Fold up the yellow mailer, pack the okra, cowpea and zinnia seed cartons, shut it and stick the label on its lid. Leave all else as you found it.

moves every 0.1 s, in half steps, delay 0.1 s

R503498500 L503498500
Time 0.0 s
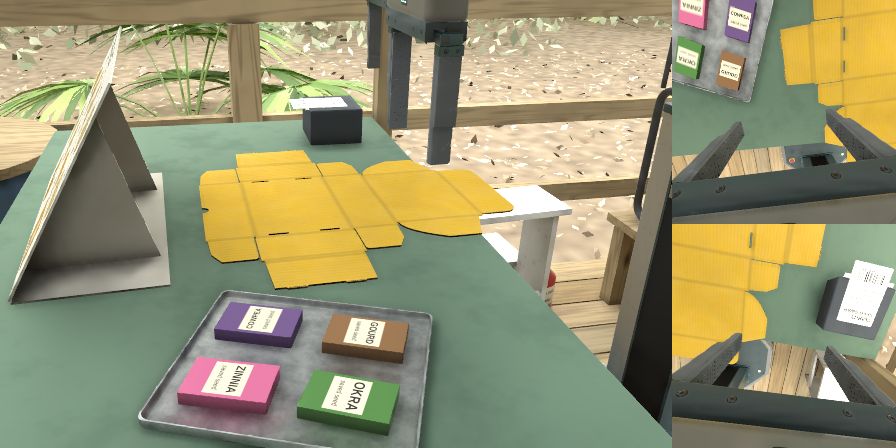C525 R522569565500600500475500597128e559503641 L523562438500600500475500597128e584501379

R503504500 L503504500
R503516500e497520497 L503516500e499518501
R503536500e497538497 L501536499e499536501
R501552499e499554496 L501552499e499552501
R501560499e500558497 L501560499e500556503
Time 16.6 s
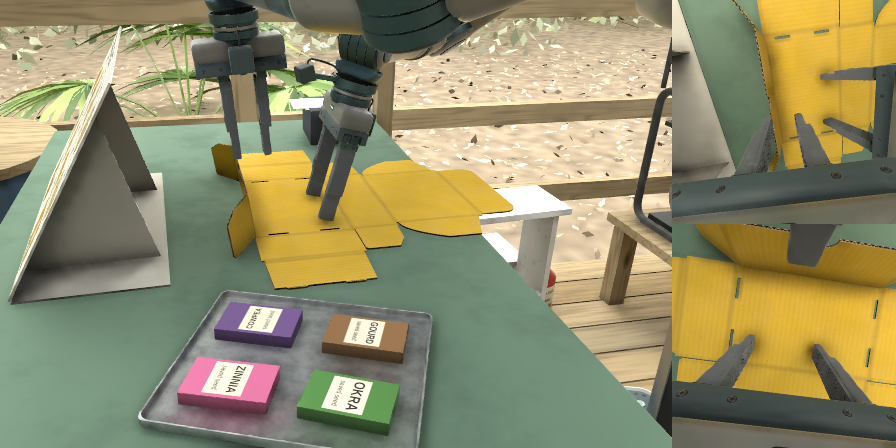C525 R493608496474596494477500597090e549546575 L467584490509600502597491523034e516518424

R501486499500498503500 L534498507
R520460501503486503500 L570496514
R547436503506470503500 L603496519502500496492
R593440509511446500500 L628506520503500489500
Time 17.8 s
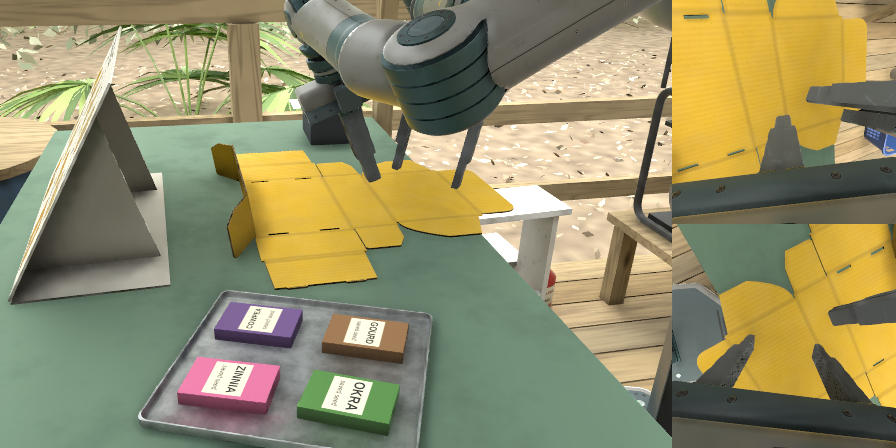C525 R539596501480598492407483532090e548538590 L517596494536593509590463521000e527535410

R632502519521422497500e481484471 L556542508502500493500
R592516513514446498500 L530526505
R554528508509468497500
R523526504
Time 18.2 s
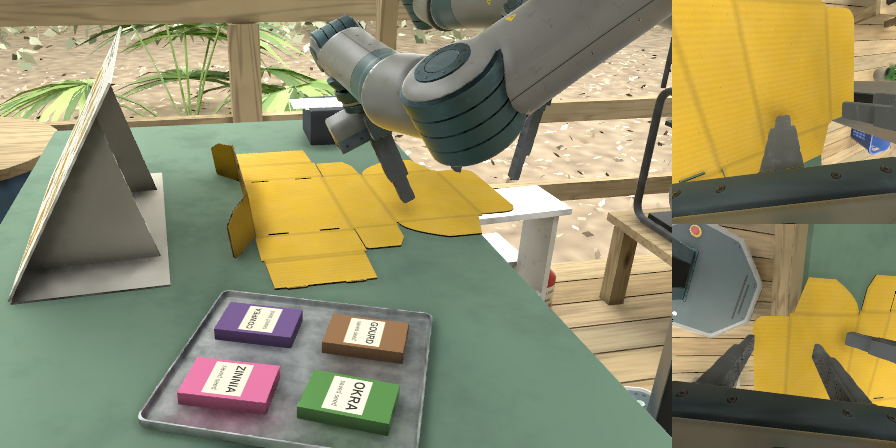C525 R562596504483598496403483483090e545535586 L529604495542590510588456521000e531542409

R510514502
hold
R503500500
hold
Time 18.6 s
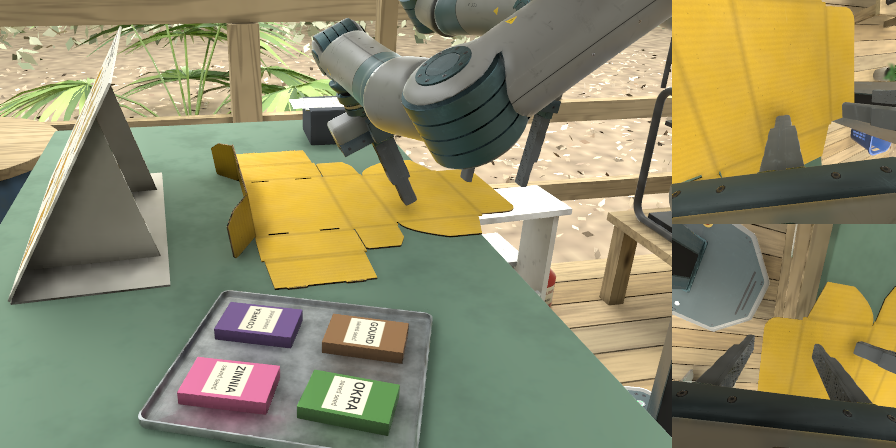C525 R565600504484599496404484478090e546537585 L530605495543590510588456521000e532542409

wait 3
R501500499 L503498500
hold
hold
L501498501
hold
hold
R501518501 L503510503
R499536501500498503500 L504522504
R497554503 L507528504
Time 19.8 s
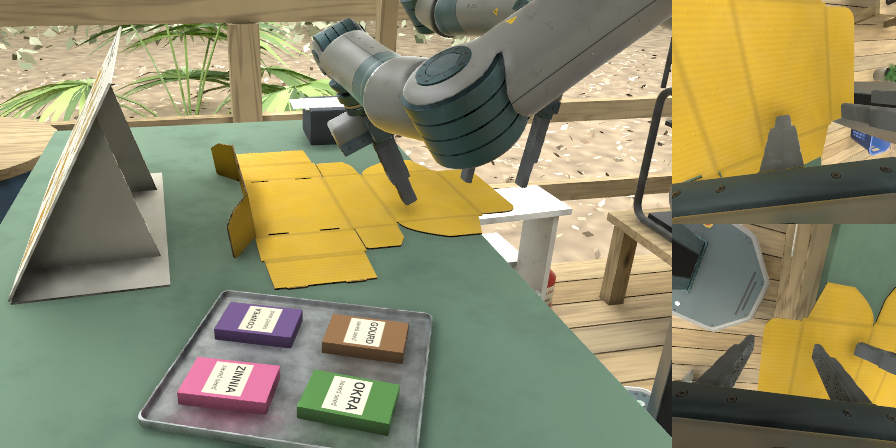C525 R565600504484599496404484478090e546537585 L530605495542590510588456521000e532543410

R493556501 L508524503
R487538498 L507518502500500500500
R482516495 L507518502
R479500495 L507518502
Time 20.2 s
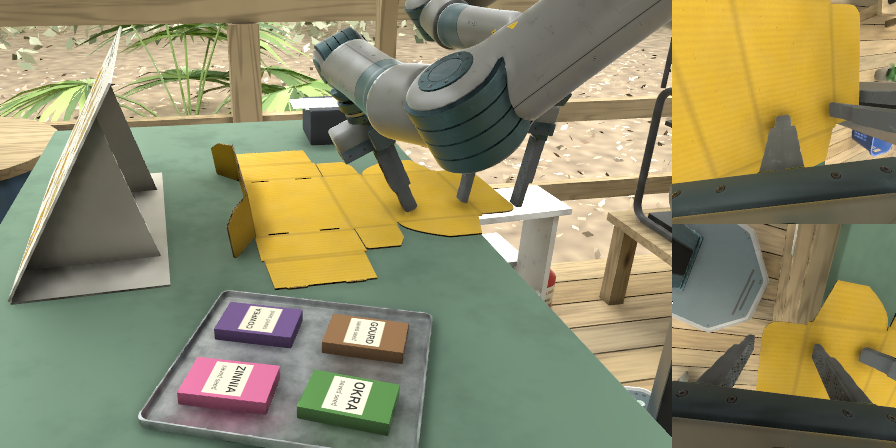C525 R564609504483599496404483477090e549541587 L530608496542590510588457520000e532544410

R482496495
R487494498
R492492500500500500500
R492486500500502497500
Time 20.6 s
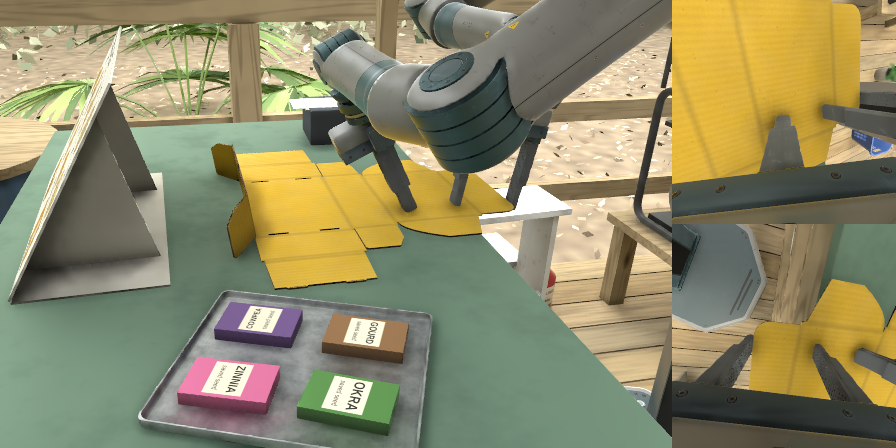C525 R561610503484599496404484477091e548540587 L530608496543590510588456520000e532544411

R490480498500502494500
R490476498502500493500
R487470498502500493500
R482460495499500501500
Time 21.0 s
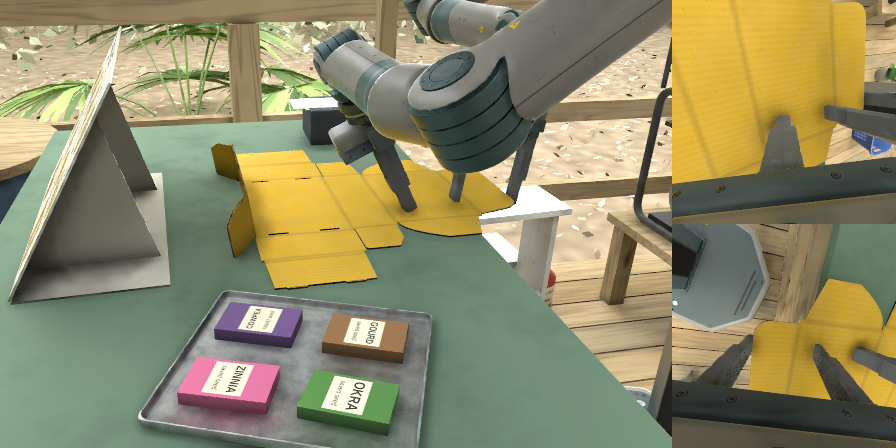C525 R561607503488599497403488477092e547538587 L530608496542590510588456520000e532544411

R475448493498500510493
R468446492497500517500
R459452491495500521478
R455470490495500518500
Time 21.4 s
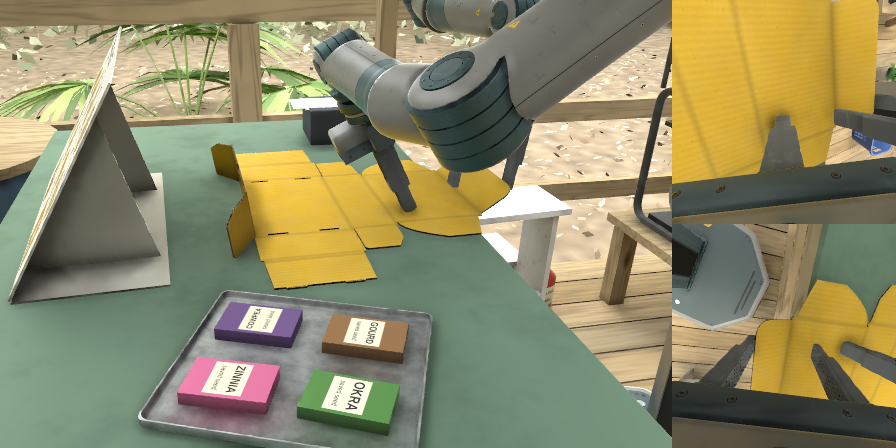C525 R558600502486599497404486477086e544534586 L530608496542590510588457521000e532544411

R452488490497500517480
R454502488497500514500
R455510490497500514491
R458518490497500511500
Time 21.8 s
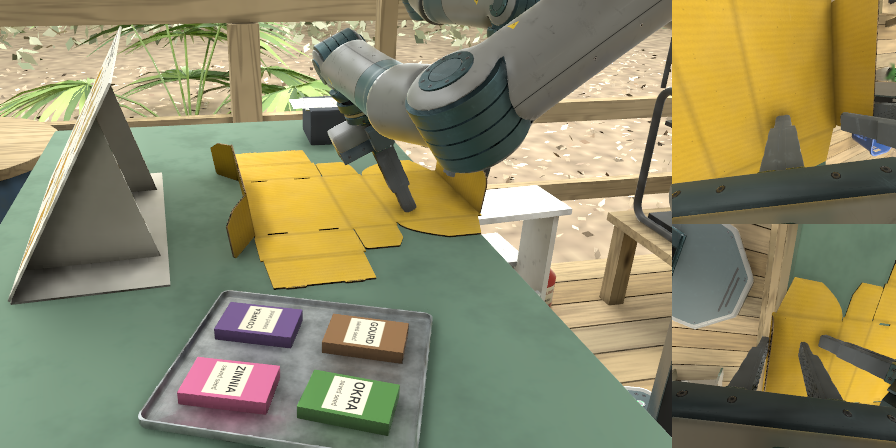C525 R551596501478597495405477477047e543531585 L530608496542590510588456520000e532544411

R463520493
R489506500499500501500
R515488505500500497500
R541478511502500493500
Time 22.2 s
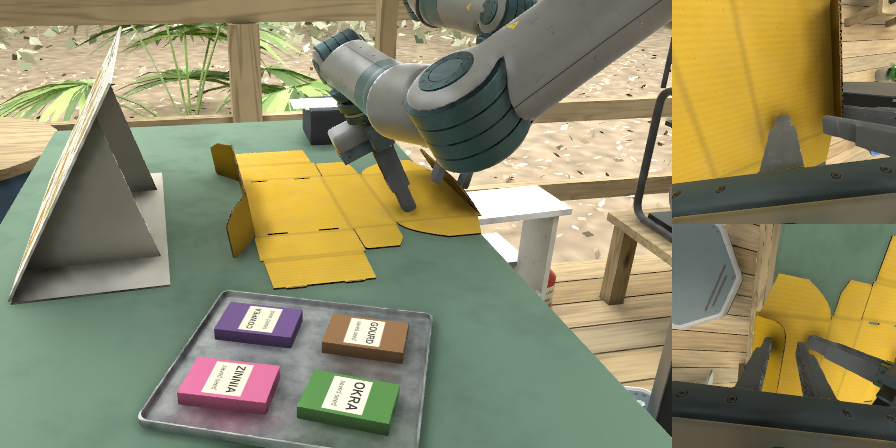C525 R545599499474596494406473477038e543531585 L530608496542590510588456520000e532544411

R553478513503500489500
R565482516503500486500e499498499
R567482517503500486500
R549462512503500489500
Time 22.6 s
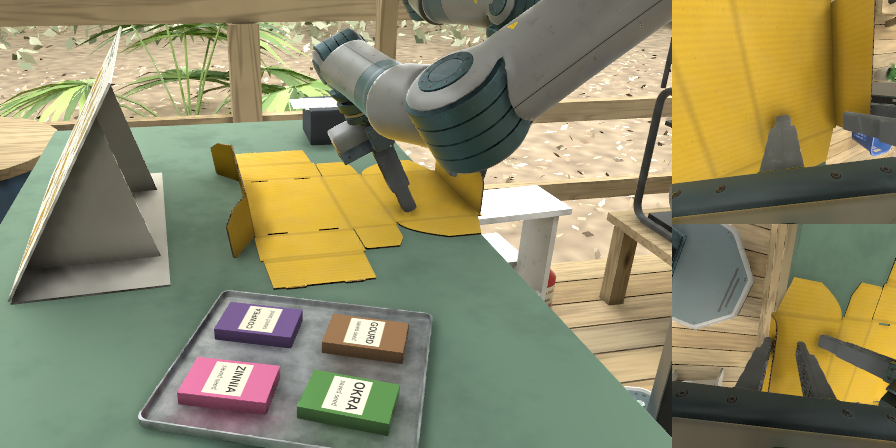C525 R553596501480598495405479477038e543531585 L530608496542590510588456520000e532544411

R522444506
R504450502
hold
R501492501
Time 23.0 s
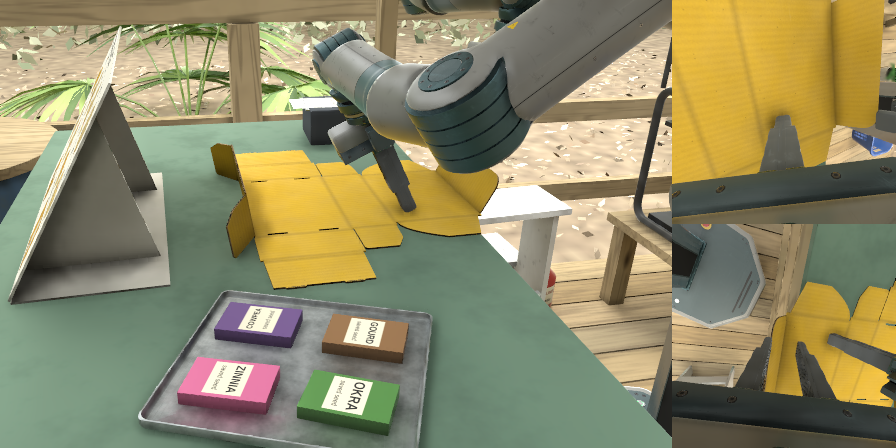C525 R559588503484599496404484477038e541528584 L530608496542590510588457520000e532544411

hold
hold
R478498535496536496516
R454500568493572490531
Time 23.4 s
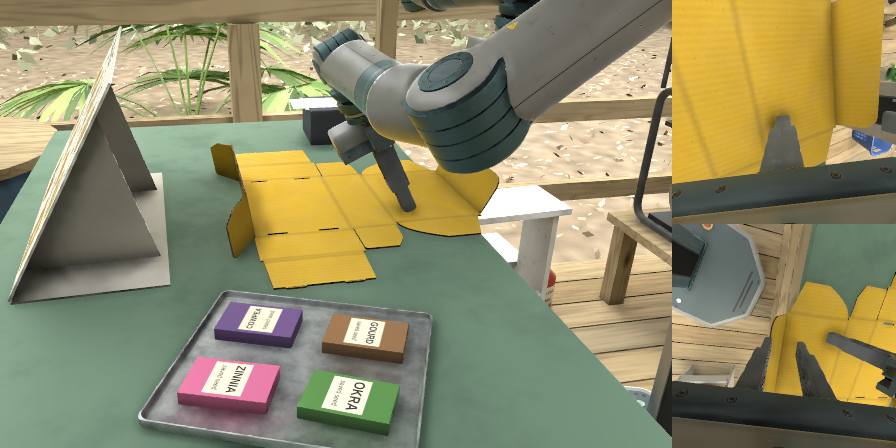C525 R559587503485599497404485477038e540527584 L530608496542590510588456520000e532544411

R436500595491600487500
R433502601489606485515
R433502601491608487500
R433506598492606486506
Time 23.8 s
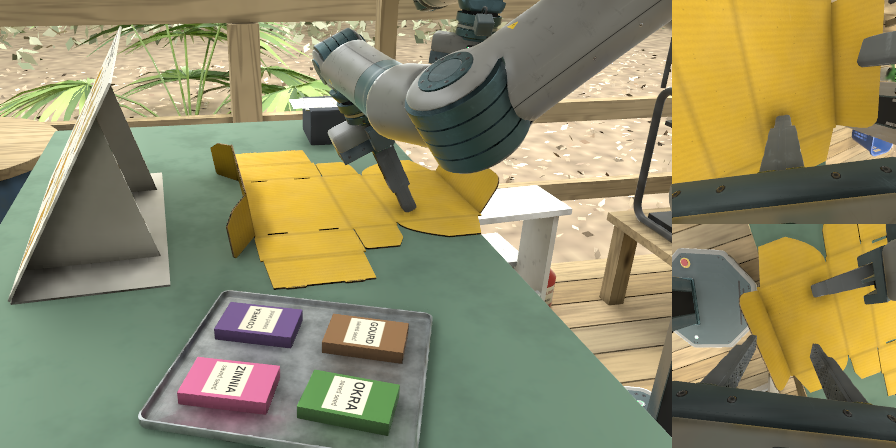C525 R548587518492600498406493534084e548529600 L530608496542590510588456520000e532544410

R434518597492602486500
R434534594492598486500
R437552591492590488500
R440560583495580491500e558514553
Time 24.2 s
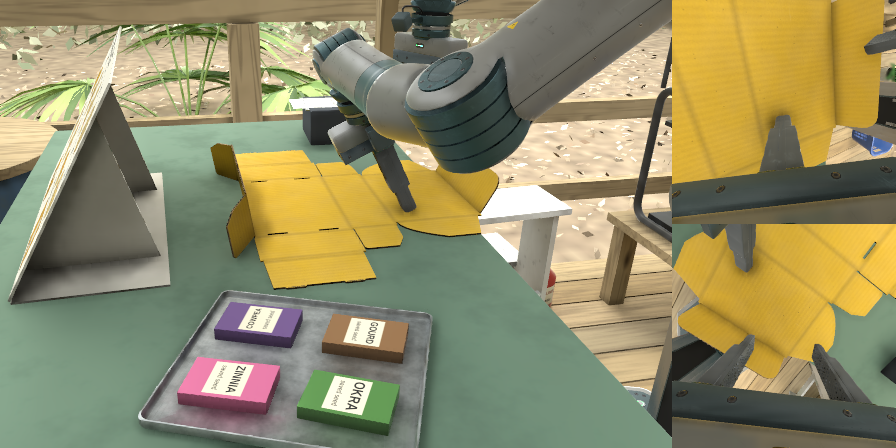C525 R537591534499600496443503582090e560530616 L530608496542590510588457521000e532544411

R454554565496562493500
R469540546497542497500
R484522523499522499500
hold
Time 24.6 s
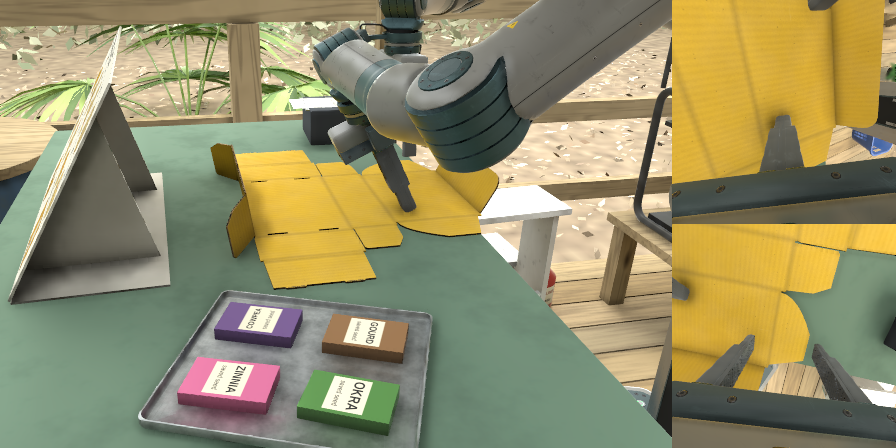C525 R529600545502600493475508597090e568533624 L530608496542590510588457521000e532544410

hold
hold
hold
R503518500501500501500
R503538500
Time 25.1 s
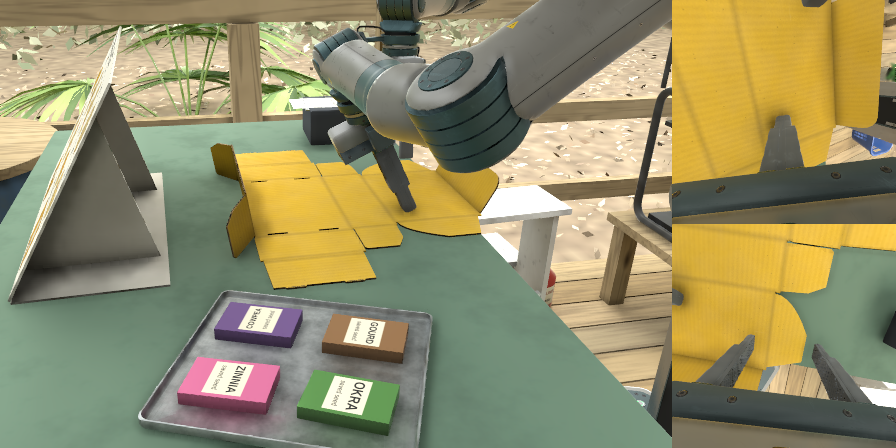C525 R528601546502600493477507597090e569533624 L530608496542590510588457521000e532544411

R504550496
R504546493
R505528485
R506512478
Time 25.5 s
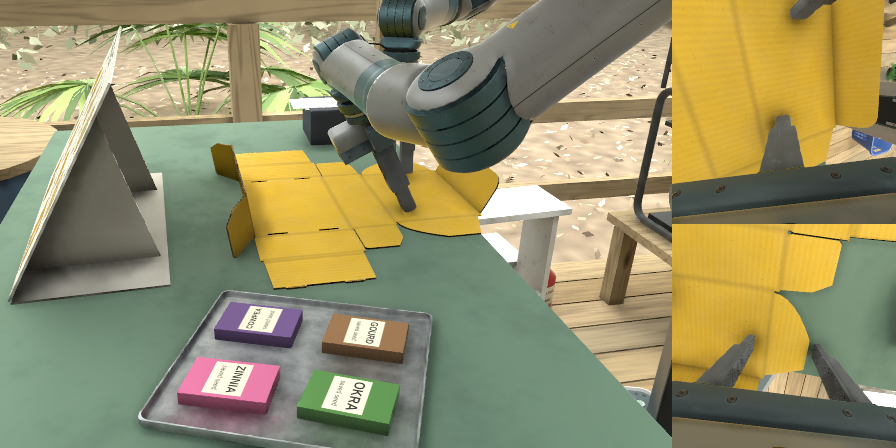C525 R529608545502600493477507597090e570536623 L530608496542590510588457521000e532544411

R507504475
R506502478497500500500
R505496485
R505488490
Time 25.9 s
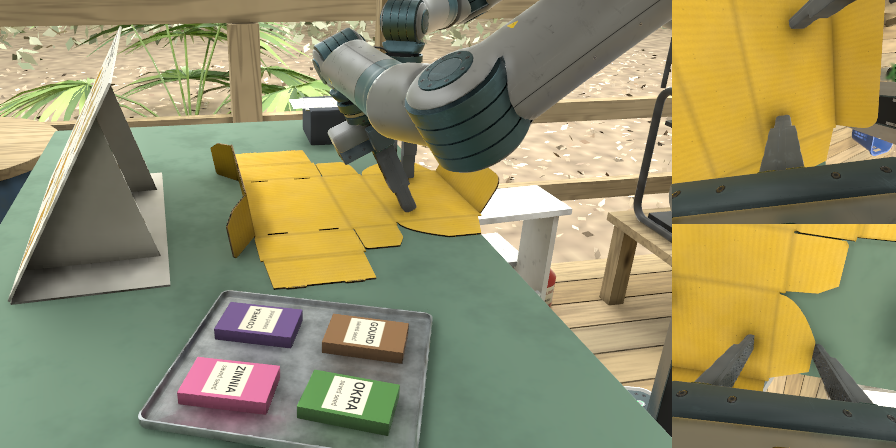C525 R529609543501600496478504597091e569538621 L530608496542590510588457521000e532544411

R506478489 L510516502
R505468487
R505462482
R506458478
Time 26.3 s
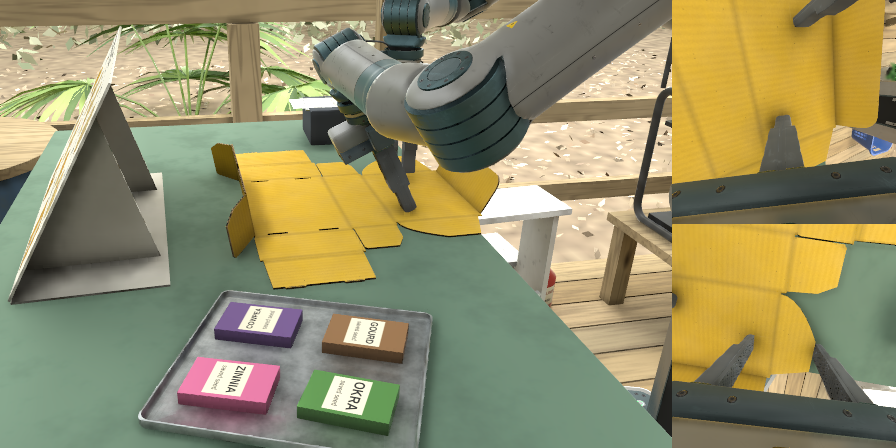C525 R530606543501600495478505597091e569537621 L530608496542590509588457521000e532544411

R508456468
R510458464
R503474486
R497496517
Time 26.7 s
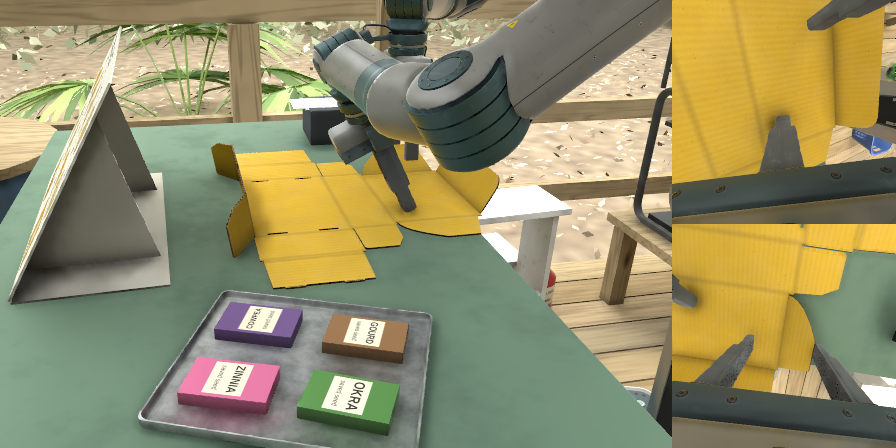C525 R530598539501600495478505597091e566535619 L530608496542590509588457521000e532544411

R492528535
R493550537
R497558517e518514508
R501552501
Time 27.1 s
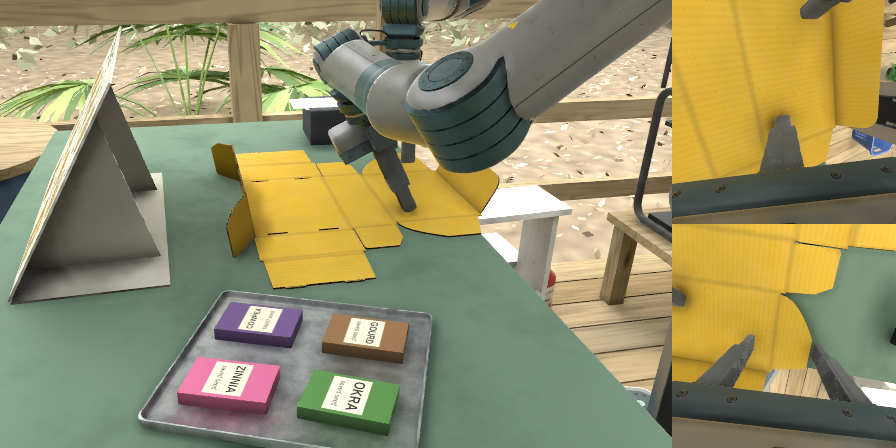C525 R529603544501600494477507597090e569535622 L530608496542590510588457520000e532544410

R503532486
R506512478
R506486480497500500500
R505466485490500498500
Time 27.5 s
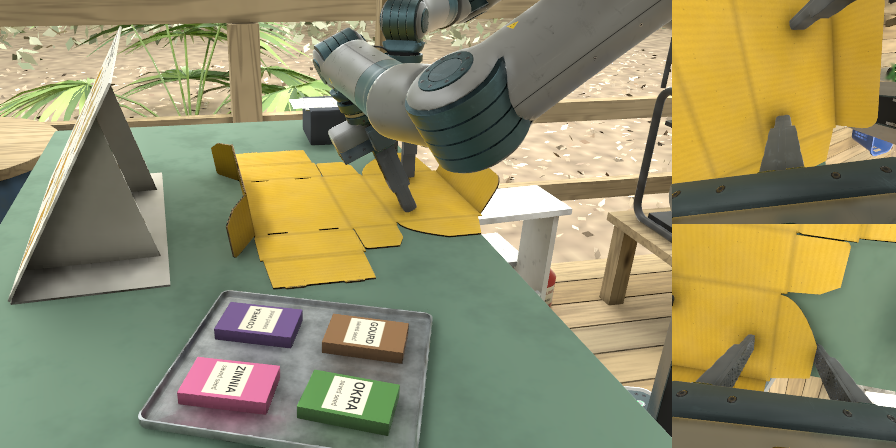C525 R529608542501600494478506597091e569537621 L530608496542590510588457520000e532544410

R506448480486500497500
R508440473483500497489
R510444466483500497500
R511452457482500495471
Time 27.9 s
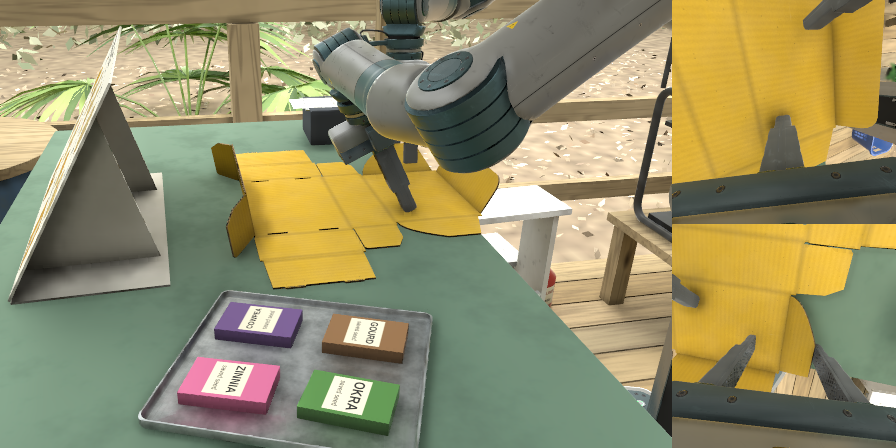C525 R530600539503599487478514597080e569536622 L530608496542590510588457520000e532544411

R511472457479500495500
R510490455479500495480
R512510454479500495500
R513526450482500495496
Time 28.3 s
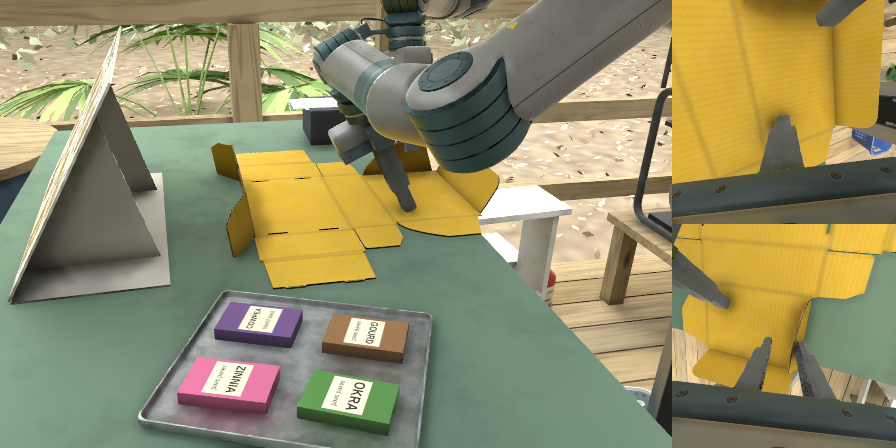C525 R532596532506597475478525594038e569536623 L530608496542590510588457520000e532544411

R513542452486500497500
R510548461490500498500
R507544475
R505532487
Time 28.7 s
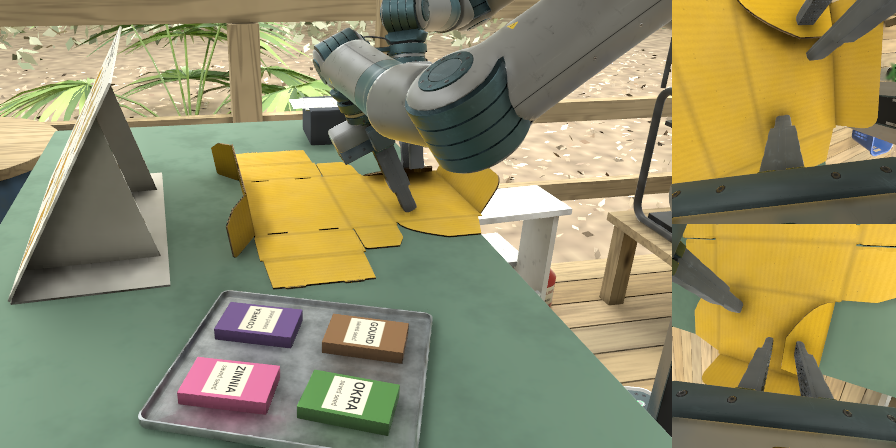C525 R534603524507594468479533592034e571541620 L530608496542590510588457520000e532544411

hold
hold
R498486504510500502500
R492468512521500505503
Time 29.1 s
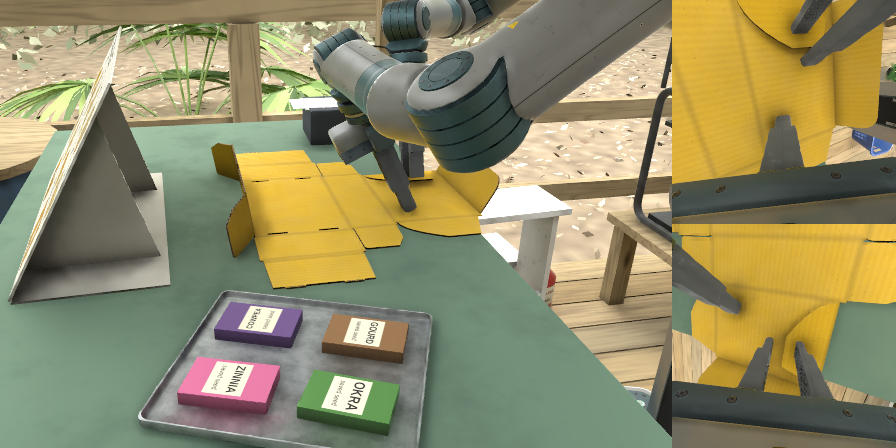C525 R534605523507594468479533592034e572543619 L530608496542590510588457520000e532544411

R479458530532500508500
R467468547536500510500 L508514500
R461498555535500508500 L507502502
R460530554531500507493 L504486502
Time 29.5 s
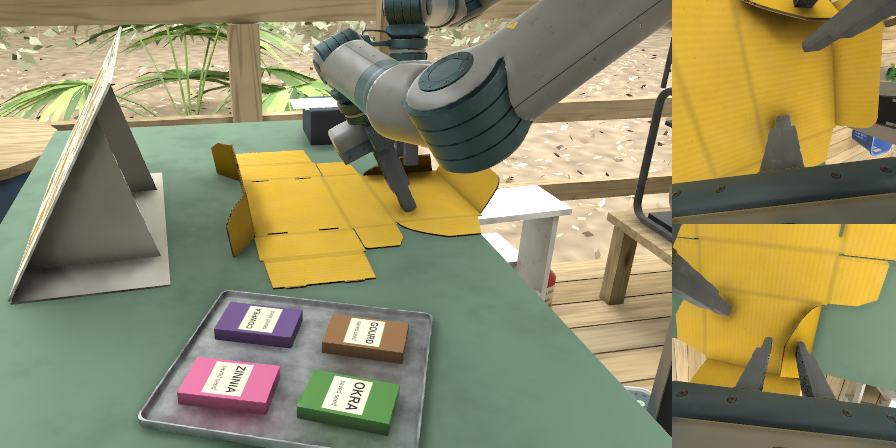C525 R530600529503599485478515596037e565539616 L530608496542590510588457520000e532544411

R457548542524500505500 L487464498500500503500
R456550532518500505475e482500478 L463446493500500506500
R468534519511500503500 L426450482498500513500
R484516507506500503490 L395472475497500517500
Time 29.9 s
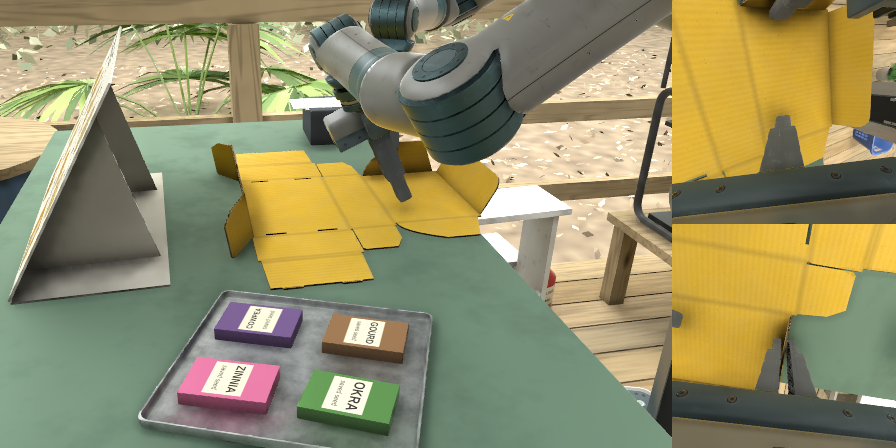C525 R523608536500600499477501597010e562538613 L526602496541591510589458521000e531542410

R496504501 L374490470495500521500
L364498468494500522500
L362500467494500522500
L362502467495500524500
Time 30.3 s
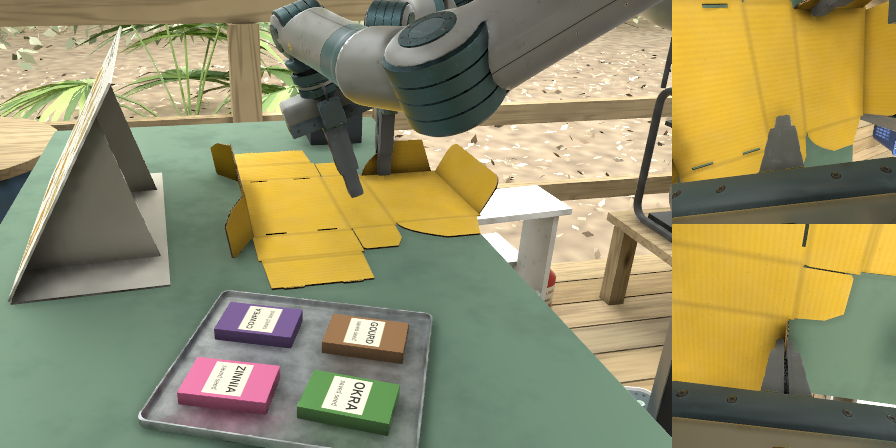C525 R521608536500600500477500597002e561538612 L505600491530595507593469522000e526535411

L379510470496500523500
L402520477496500520500
L440534485
L471544492e499508520
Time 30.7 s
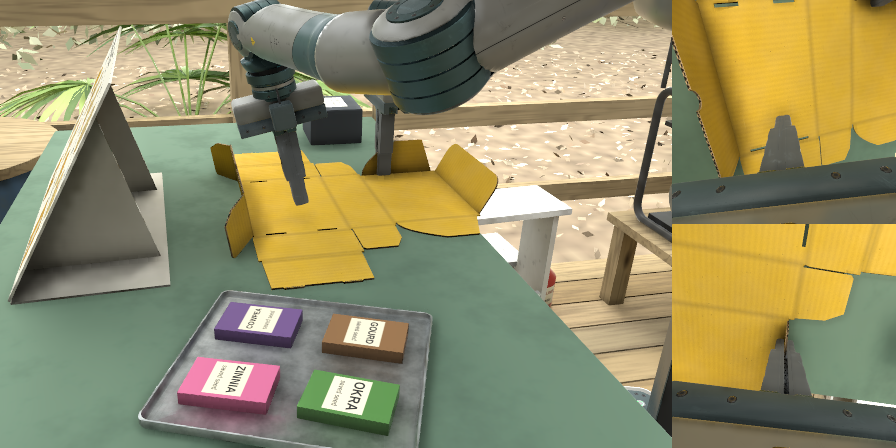C525 R521608536500600500477500597002e561537612 L485602486519598505595480522000e523530414

L493544498e502512514
L503536500
L504524502
L504520502
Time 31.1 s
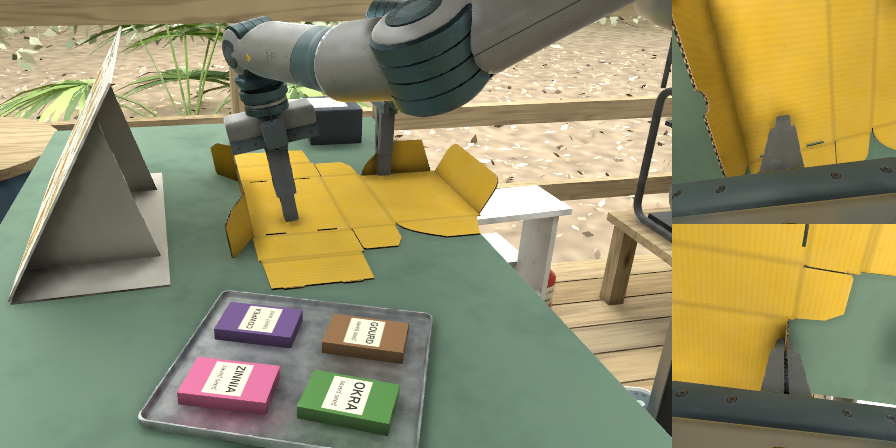C525 R521608536500600500477500597002e561538612 L482608485517598504596482522000e523531416

hold
hold
hold
R497496497497500508500 L504520502500500500500
R493486493495500515500
